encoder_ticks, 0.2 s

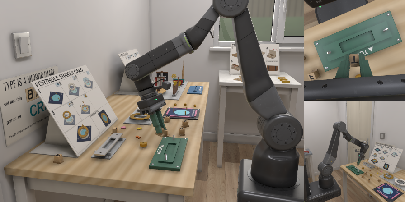R joints -9 31 88 7 82 -161, 451 26 84, -36 7 -93, 20 98 -1, 19. Torso joints 301. Base. Camera 179 961 452, 30 -92 -26, -95 -31 -1
1944,2399,3046,2130,2977,213,19,301,0,0,2048

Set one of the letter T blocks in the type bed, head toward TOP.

1863,2372,3105,2111,2941,154,11,301,0,0,2048
